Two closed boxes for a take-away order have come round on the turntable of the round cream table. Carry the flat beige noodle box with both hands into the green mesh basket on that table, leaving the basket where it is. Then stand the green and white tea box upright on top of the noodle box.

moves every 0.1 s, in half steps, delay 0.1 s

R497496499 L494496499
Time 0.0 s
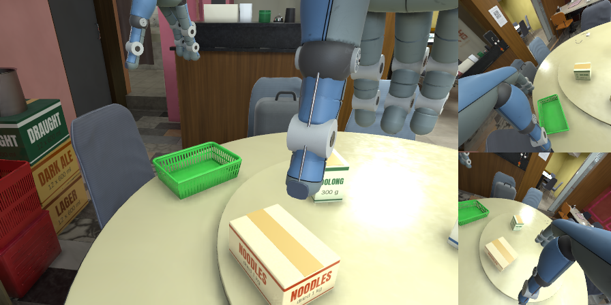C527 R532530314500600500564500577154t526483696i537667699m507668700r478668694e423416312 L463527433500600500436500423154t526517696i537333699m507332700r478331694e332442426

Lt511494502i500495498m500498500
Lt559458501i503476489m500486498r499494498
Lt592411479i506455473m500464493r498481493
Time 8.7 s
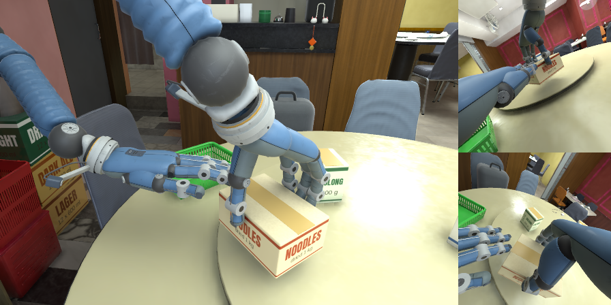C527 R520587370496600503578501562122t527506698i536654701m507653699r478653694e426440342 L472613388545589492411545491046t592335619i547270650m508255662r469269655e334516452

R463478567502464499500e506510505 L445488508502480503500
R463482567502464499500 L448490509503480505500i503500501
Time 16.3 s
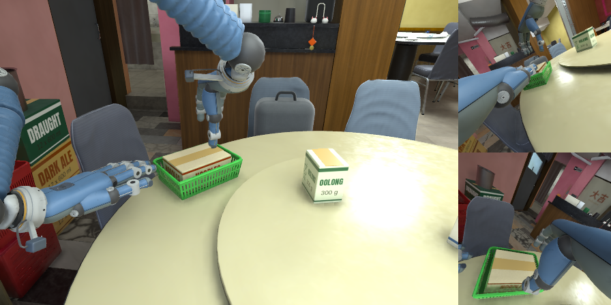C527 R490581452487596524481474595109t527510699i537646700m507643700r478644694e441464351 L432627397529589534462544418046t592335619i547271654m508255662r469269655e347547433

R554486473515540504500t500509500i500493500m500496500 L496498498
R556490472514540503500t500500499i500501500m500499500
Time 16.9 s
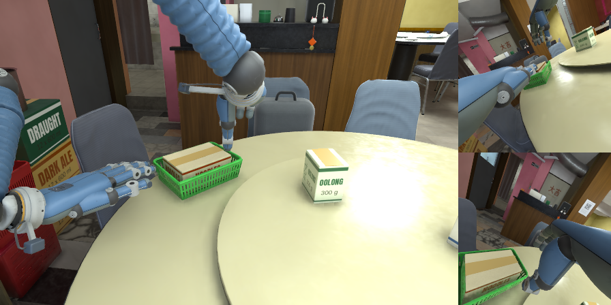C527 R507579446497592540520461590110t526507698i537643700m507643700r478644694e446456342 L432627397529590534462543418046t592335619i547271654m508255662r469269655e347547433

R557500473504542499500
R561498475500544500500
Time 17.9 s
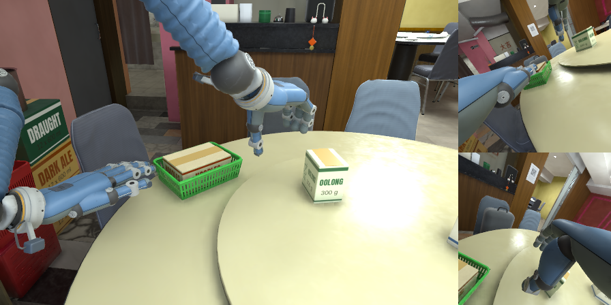C527 R538581434514594530576470557111t526506698i537643700m507643700r478644694e438455347 L432627397529589534462543418046t592335619i547271654m508255662r469269655e347547433

R565492482492542513500
R567492481491540516500
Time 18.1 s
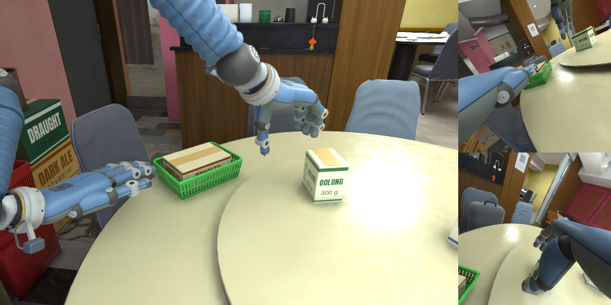C527 R544581432513596526585476547111t526506698i537643700m507643700r478644694e440456347 L432627397529589534462543418046t592335619i547271654m508255662r469269655e347547433

R565494482491538516500
R567494481494538516500
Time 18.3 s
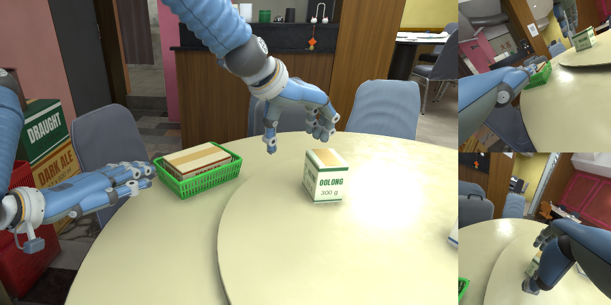C527 R550581430509597521591483537111t526506698i537643700m507643700r478644694e444459345 L432627397529589534462543418046t592335619i547271654m508255662r469269655e347547433

R567494481495536518500
R570492479498534518500
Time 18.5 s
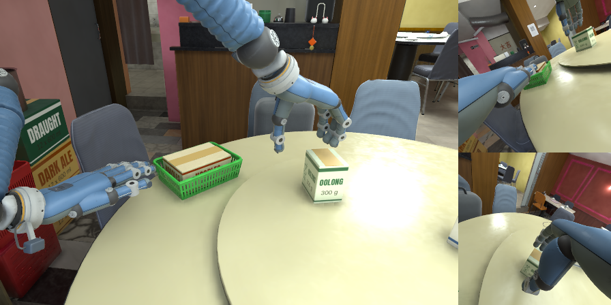C527 R556581428505598518596491526111t526506698i537643700m507643700r478644694e448462344 L432627397529589534462543418046t592335619i547271654m508255662r469269655e347547433

R569492480499530516500
R565494478501522509500
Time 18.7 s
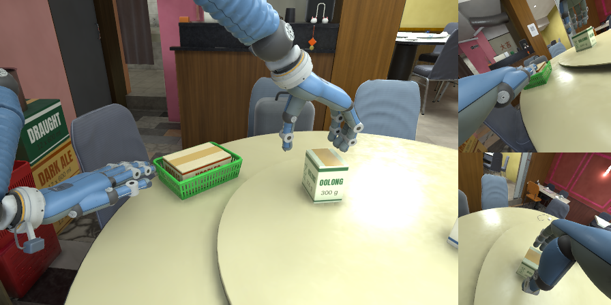C527 R562581427500599517599498516111t526506698i537643700m507643700r478644694e454468342 L432627397529589534462543418046t592335619i547271654m508255662r469269655e347547434

R552496481502514506500
R539496483
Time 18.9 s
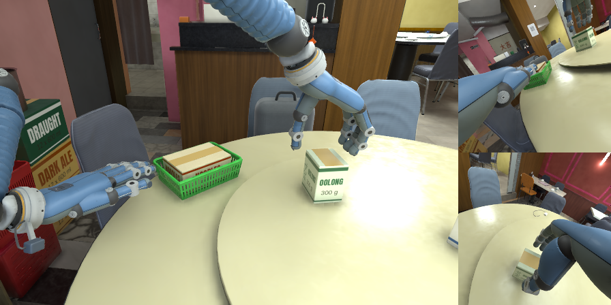C527 R568581425497599516599501510111t526506698i537643700m507643700r478644694e458473340 L432627397529589534462543418046t592335619i547271654m508255662r469269655e347547434

R524494489
R510496493502500496500
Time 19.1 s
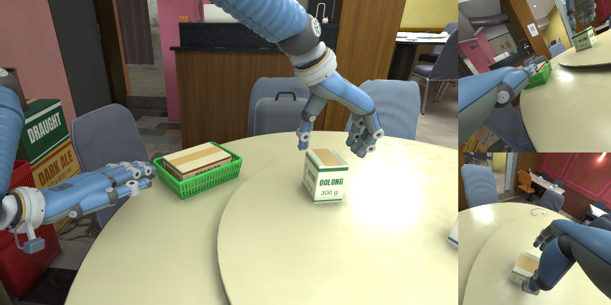C527 R571581423497599517600502509111t526506698i537643700m507643700r478644694e461475339 L432627397529589534462543418046t592335619i547271654m508255662r469269655e347547434

hold
hold
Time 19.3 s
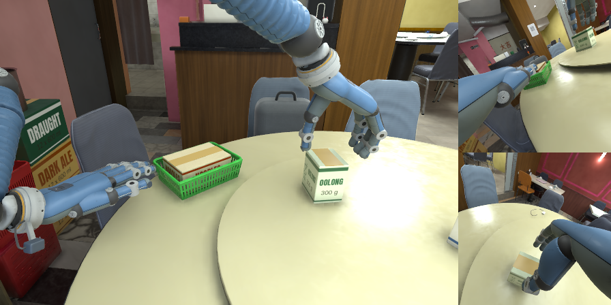C527 R571581423498598517600501509111t526506698i537643700m507643700r478644694e461475339 L432627397529589534462543418046t592335619i547271654m508255662r469269655e347547434

hold
hold
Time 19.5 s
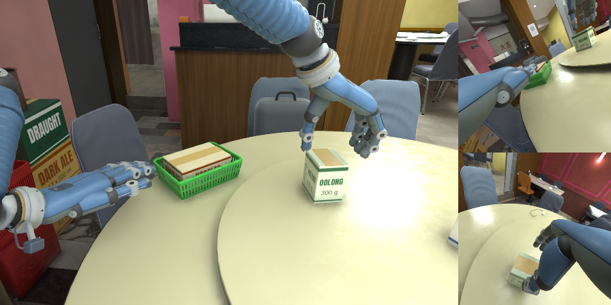C527 R572581423498598518600500509111t526506698i537643700m507643700r478644694e460475339 L432627397529589534462543418046t592335619i547271654m508255662r469269655e347547434

R494502499
R491512501
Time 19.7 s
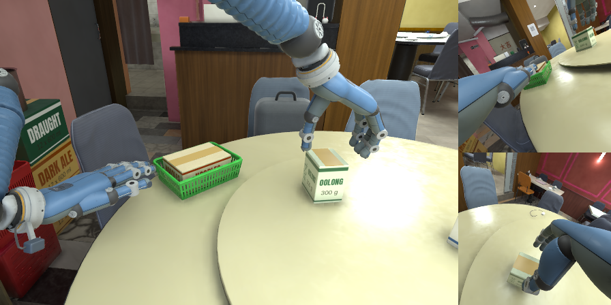C527 R572581423498598518600500509111t526506698i537643700m507643700r478644694e460475339 L432627397529589534462543418046t592335619i547271654m508255662r469269655e347547434

R491528504500498500500
R490542507
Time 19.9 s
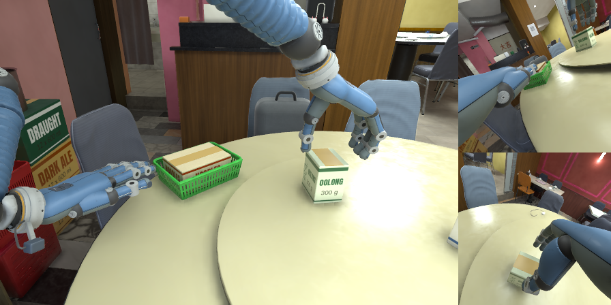C527 R571584424498598517600500510111t526506698i537643700m507643700r478644694e460476340 L432627397529589534462543418046t592335619i547271654m508255662r469269655e347547434

R493552507500498500500
R494554509500498500500t500504500i500497500m500496500r500496500
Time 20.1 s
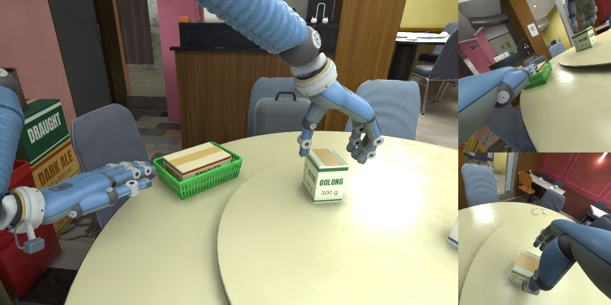C527 R571589425498598517599501510111t526506698i537643700m507643700r478644694e461480341 L432627397529589534462543418046t592335619i547271654m508255662r469269655e347547434

R494546509t500510500i500490500m500490500r500490500
R493538507t500504500i500499500m500499500r500495500
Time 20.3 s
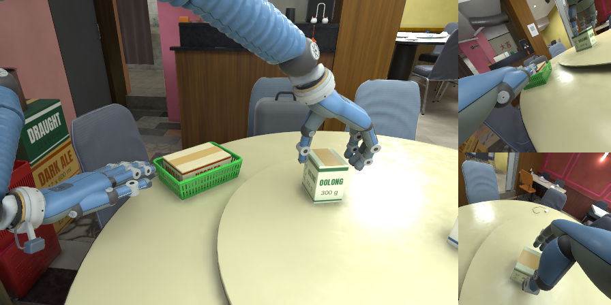C527 R571594426497599517599501511103t527510698i537639700m507639700r478639694e462484341 L432627397529590534462543418046t592335619i547271654m508255662r469269655e347547434

R493524505t500502500i500500499m500498500
R494514502i500501500m500499500r500498500
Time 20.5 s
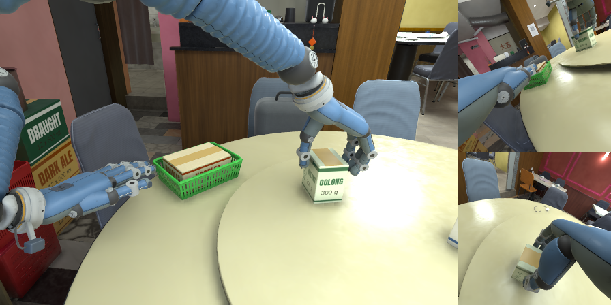C527 R571597426497599517599501511101t526513698i537639700m507639700r478637694e462487342 L432627397529590534462543418046t592335619i547271654m508255662r469269655e347547434

Rt500506500i500495500m500496500
Rt500502500i500496500
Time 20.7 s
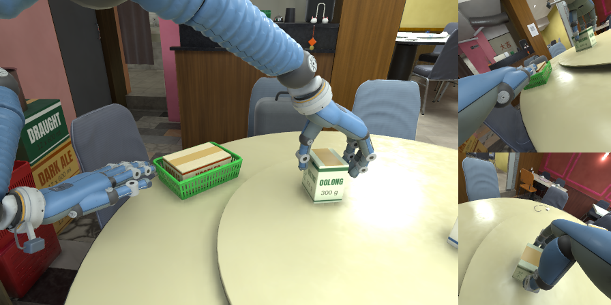C527 R570598426497598517599501511097t527514698i537637700m507636700r478635694e462487342 L432627397529589534462543418046t592335619i547271654m508255662r469269655e347547434

Rt500503500i500496500m500497500
Rt500503500r500496500
Rt500502500i500497500m500497500r500497500
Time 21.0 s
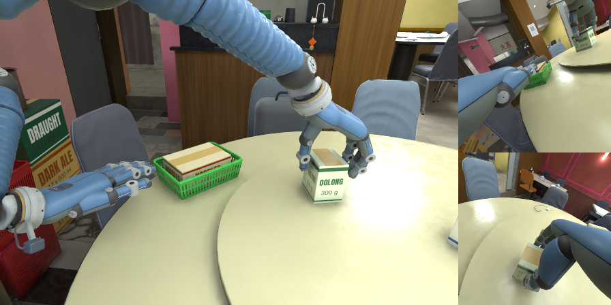C527 R571598426497598517599501511092t527516698i537634700m507634700r478634694e462487342 L432627397529589534462543418046t592335619i547271654m508255662r469269655e347547434

R494496499t500504500i500495500m500495500r500495500
Rt500504500m500495500r500495500
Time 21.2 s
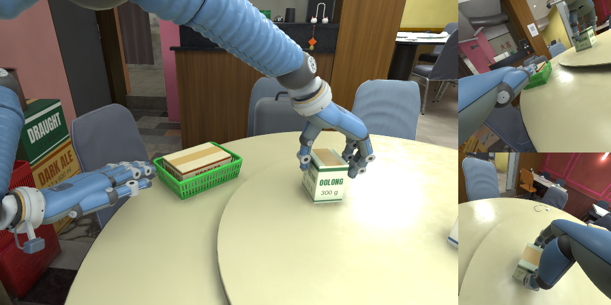C527 R571598426497598517599501511089t527518698i537632700m507633700r478632694e462487342 L432627397529589534462543418046t592335619i547271654m508255662r469269655e347547434

Rt500504500i500495500m500495500r500495500
Rt500499500i500495500m500495500r500495500
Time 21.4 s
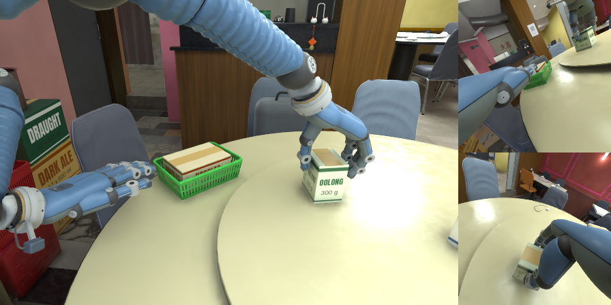C527 R570598426497598517599501511083t527520698i537629700m507629700r478628694e462487342 L432627397529589534462543418046t592335619i547271654m508255662r469269655e347547434

Ri500495500m500495500r500495500
Rt499500500i501500500m500499500r500495500
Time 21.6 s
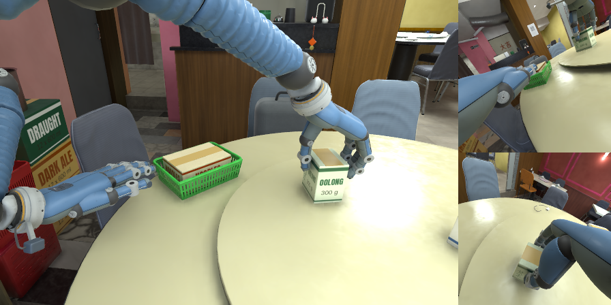C527 R570598426498598517599501511081t527520698i537626700m507626700r478626694e462487342 L432627397529589534462543418046t592335619i547271654m508255662r469269655e347547434

Rt500507500i500498500m500499500r500499499
Rt501514499i500495499m500498499r500498499
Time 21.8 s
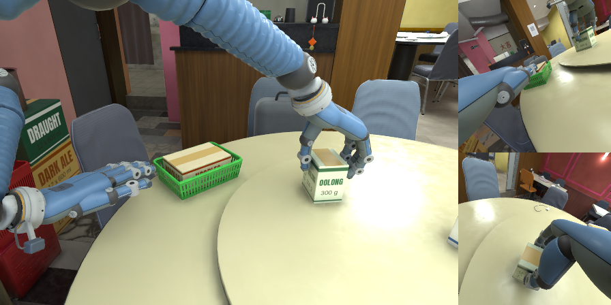C527 R571598426497598517599501511081t526519698i537626700m507625700r478623694e462487342 L432627397529589534462543418046t592335619i547271654m508255662r469269655e347547434

Rt501517499i500492499m500497499r500497499
Rt500514499m500496499r500497500
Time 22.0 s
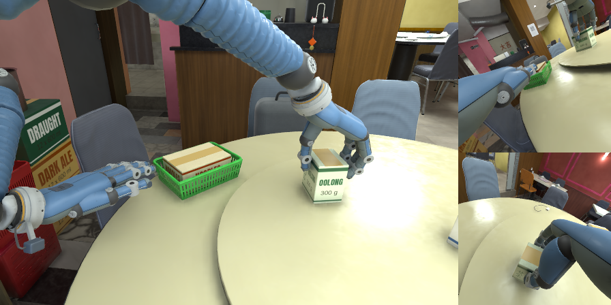C527 R570598426497598517599501511077t527522698i537625700m507625700r478624694e462487342 L432627397529589534462543418046t592335619i547271654m508255662r469269655e347547434

Rt500515498i500490499m500494499
hold
hold
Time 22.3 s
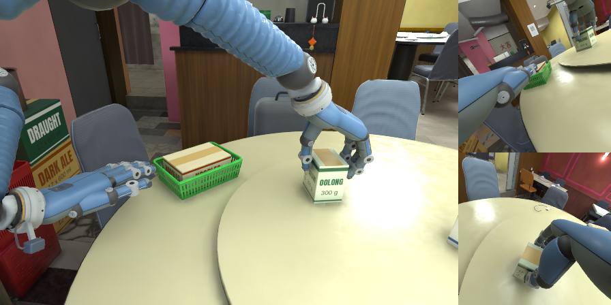C527 R571598426497598517599501511076t527523698i537624700m507624699r478624694e462487342 L432627397529590534462543418046t592335619i547271654m508255662r469269655e347547434

Ri500491499r500497500
hold
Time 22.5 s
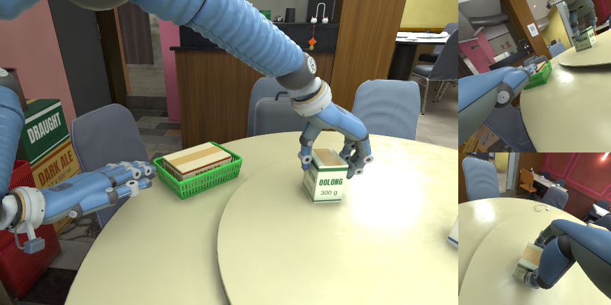C527 R570598427498598517599501511075t527523698i537624700m507624699r478623694e462487343 L432627397529589534462543418046t592335619i547271654m508255662r469269655e347547434

hold
R495492496
hold
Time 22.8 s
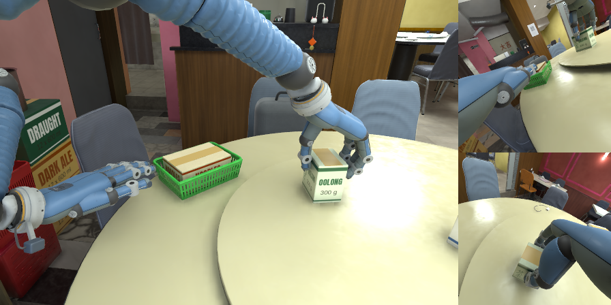C527 R570598426498598517599501511075t527523698i537624700m507624699r478623694e462487343 L432627397529589534462543418046t592335619i547271654m508255662r469269655e347547434

R495492496
hold
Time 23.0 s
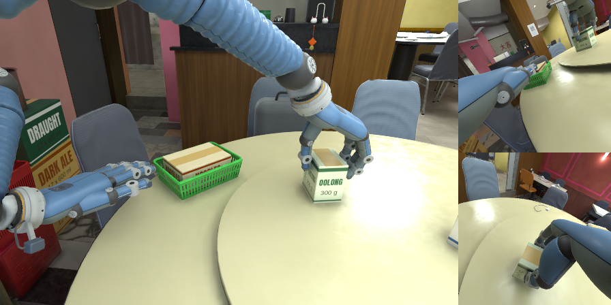C527 R570598426498598517599501511075t527523698i537624700m507624699r478623694e462487342 L432627397529589534462543418046t592335619i547271654m508255662r469269655e347547434

hold
R494484499
R493474497t499515498r500497499
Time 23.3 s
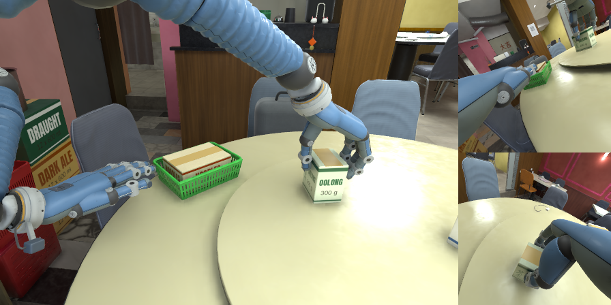C527 R570598426498598517599501511075t527523698i537624700m507624699r478623694e462487342 L432627397529590534462543418046t592335619i547271654m508255662r469269655e347547434

R493454497
R489438498
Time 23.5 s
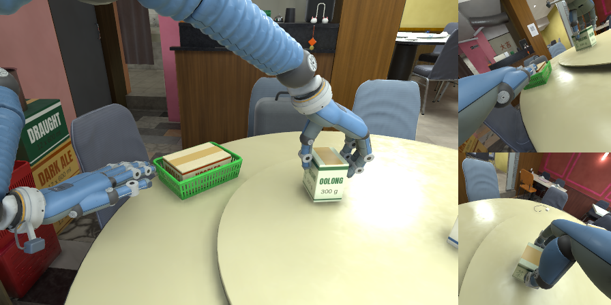C527 R570596426498598517599501511075t527522698i537624700m507624699r478623694e461484342 L432627397529590534462543418046t592335619i547271654m508255662r469269655e347547434

R475414503499496498500
R457406508499494498500
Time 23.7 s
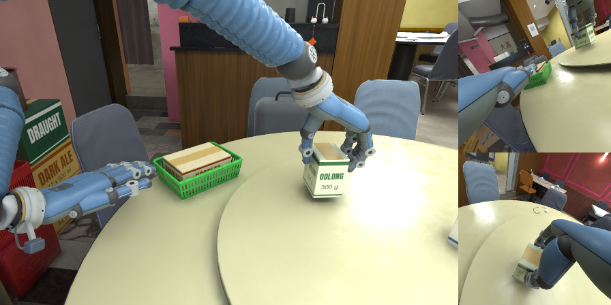C527 R569589426498598518599500511075t526522698i537624700m507623699r478622693e460479342 L432627397529590534462543418046t592335619i547271654m508255662r469269655e347547434

R430408519500488500500e477436494
R406422528498484501500e473438496
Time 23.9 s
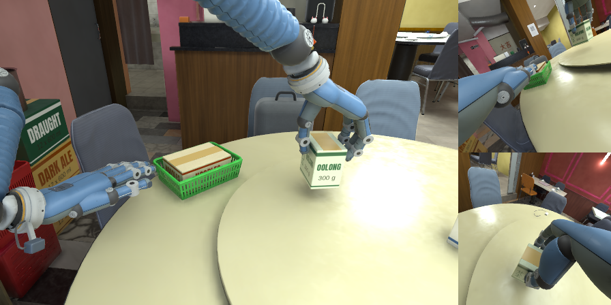C527 R565581427498598518599499514075t526522698i537624700m507623699r478622693e456470341 L432627397529589534462543418046t592335619i547271654m508255662r469269655e347547434

R386442539498480501500
R378460545497478502500
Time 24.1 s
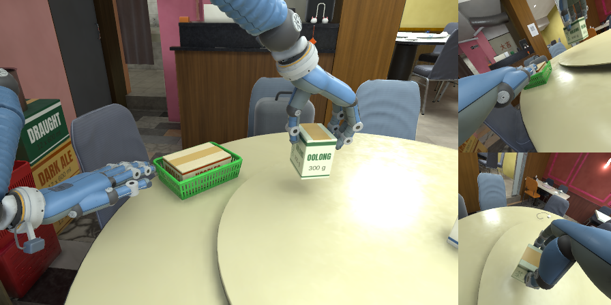C527 R555575430498598518598499520075t526522698i537624700m507623699r478622693e451461341 L432627397529589534462543418046t592335619i547271654m508255662r469269655e347547434

R375476547497478502500
R373486548498478504500
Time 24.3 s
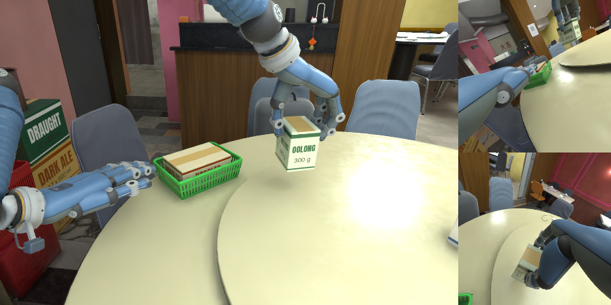C527 R544573434497598517596498526075t526522698i537624700m507623699r478622693e446456342 L432627397529589534462543418046t592335619i547271654m508255662r469269655e347547434

R372492547498476504500
R372494547499476503500
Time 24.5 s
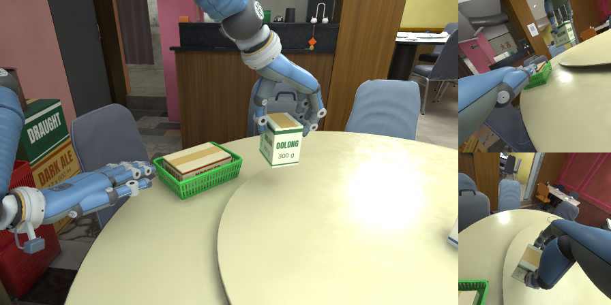C527 R533573439495598517594499533075t526522698i537624700m507623699r478622693e440452343 L432627397529590534462543418046t592335619i547271654m508255662r469269655e347547433

R372494547499476503500
R370496548499478503500
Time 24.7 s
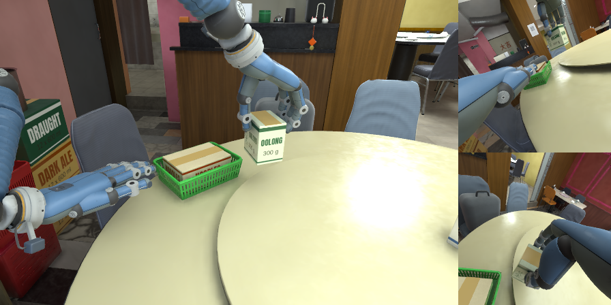C527 R522573442494598517592498540075t526522698i537624700m507623699r478622693e435448344 L432627397529590534462543418046t592335619i547271654m508255662r469269655e347547433

R373496548498478504500
R371500549498478504500
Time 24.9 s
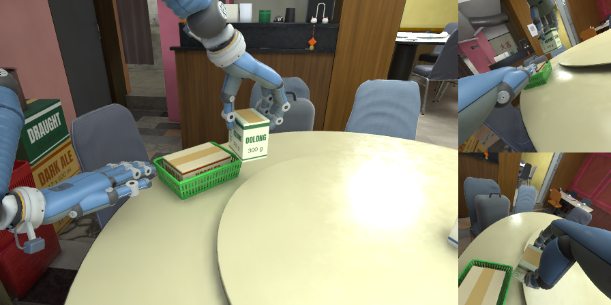C527 R511573447493598516589498546075t526522698i537624700m507623699r478622693e430446345 L432627397529590534462543418046t592335619i547271654m508255662r469269655e347547433

R375502547498478504500
R378506545499478503500
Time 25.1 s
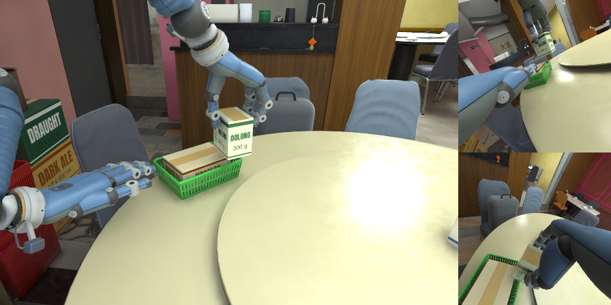C527 R499573451492599515586499552075t526522698i537624700m507623699r478622693e426445347 L432627397529590534462543418046t592335619i547271654m508255662r469269655e347547433

R389510540499482503500
R403512535499486503500
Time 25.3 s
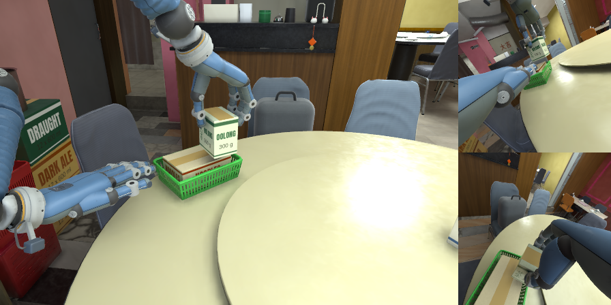C527 R489574455491599514582499557075t526522698i537624700m507623699r478622693e422444348 L432627397529590534462543418046t592335619i547271654m508255662r469269655e347547433

R420514528499490503500
R439516520
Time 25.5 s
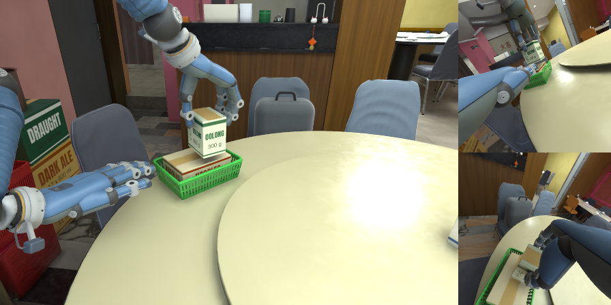C527 R481576458490599514580500560075t526522698i537624700m507623699r478622693e418444350 L432627397529590534462543418046t592335619i547271654m508255662r469269655e347547433

R459514511
R473510506
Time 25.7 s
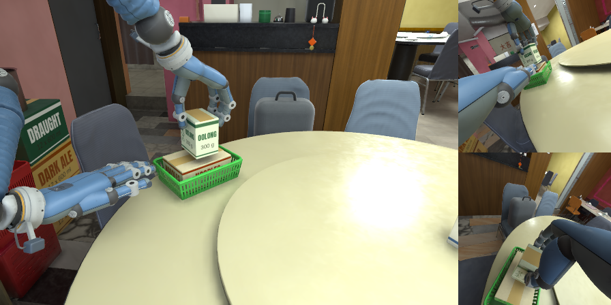C527 R477578459490599514580500560075t526522698i537624700m507623699r478622693e415445352 L432627397529590534462543418046t592335619i547271654m508255662r469269655e347547433

hold
R494498502
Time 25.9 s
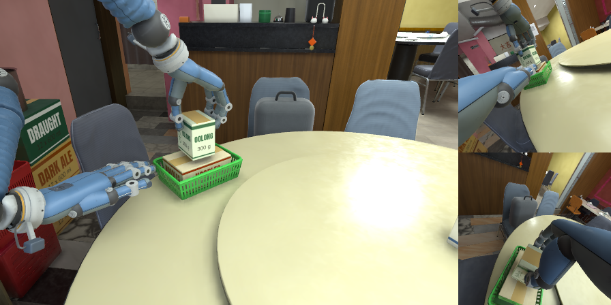C527 R476579459490599514580500560075t526522698i537624700m507623699r478622693e414446352 L432627397529590534462543418046t592335619i547271654m508255662r469269655e347547433

hold
hold
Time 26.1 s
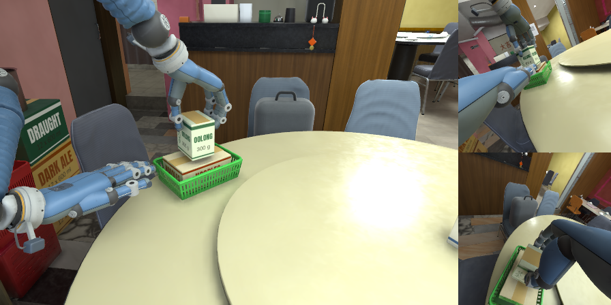C527 R476579460489598514580500560075t526522698i537624700m507623699r478622693e415446352 L432627397529589534462543418046t592335619i547271654m508255662r469269655e347547433

hold
hold
hold
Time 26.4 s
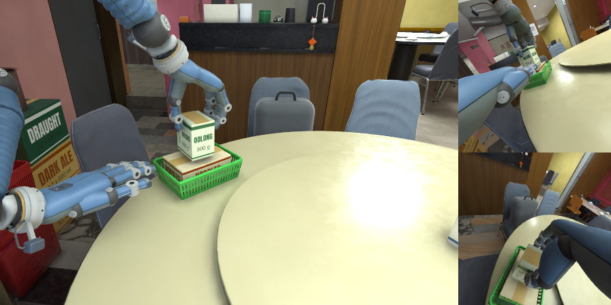C527 R476579460489598514580500560075t526522698i537624700m507623699r478622693e415446352 L432627397529589534462543418046t592335619i547271654m508255662r469269655e347547433

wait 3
R497500499499500498500
R497506499498500497500
R497514499497498495500
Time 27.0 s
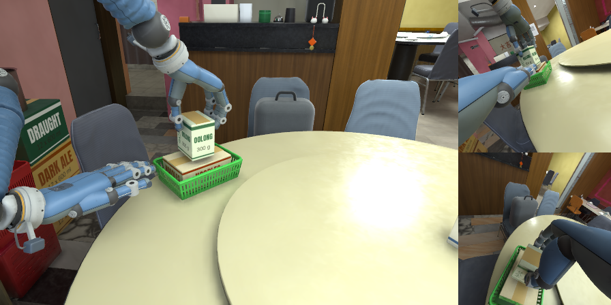C527 R476580460490599513580500560075t526522698i537624700m507623699r478622693e414447353 L432627397529589534462543418046t592335619i547271654m508255662r469269655e347547433

R497514499497500495500
R497512499
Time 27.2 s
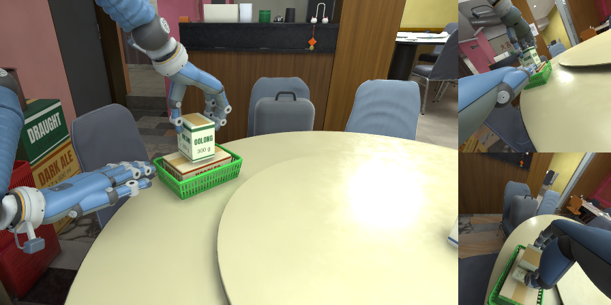C527 R476582460491599512579500561075t526522698i537624700m507623699r478622693e413448355 L432627397529590534462543418046t592335619i547271654m508255662r469269655e347547433

R497506499498500497500
R496502498
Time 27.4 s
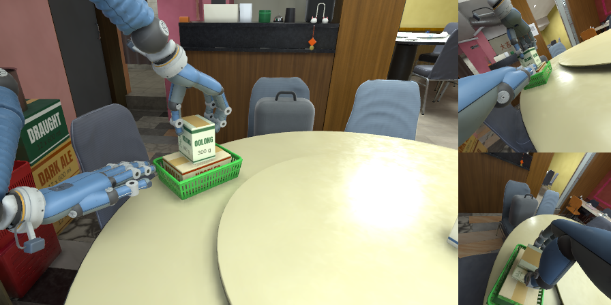C527 R476583460492599512580499561075t526522698i537624700m507623699r478622693e412449355 L432627397529589534462543418046t592335619i547271654m508255662r469269655e347547433

hold
hold
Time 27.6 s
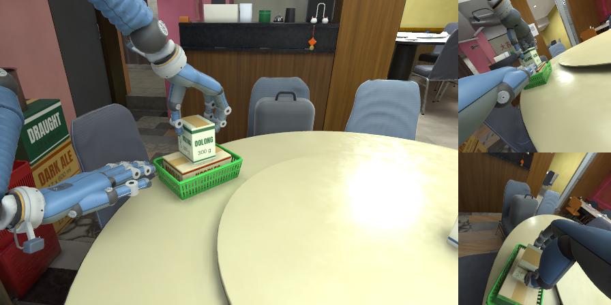C527 R476583460493599511579499561075t526522697i537624699m507623699r478622693e412449356 L432627397529589534462543418046t592335619i547271654m508255662r469269655e347547433

R498502497t500508500i500496500m500498500r500499500
Rt500500501i500500501m500499500r500499500
Rt500499500i500502500m500502500r500502500
R496504498t500498500i500503500m500503500r500503500
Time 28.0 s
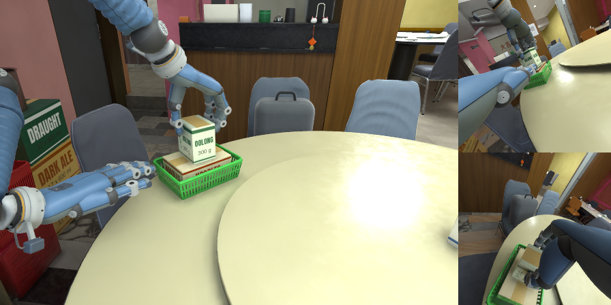C527 R476583460493599511579499561078t526521698i537625700m507624700r478622693e412449356 L432627397529589534462543418046t592335619i547271654m508255662r469269655e347547433

Rt500497500i500503500m500504500r500504500
Rt500493500i500508500m500509500r500511500
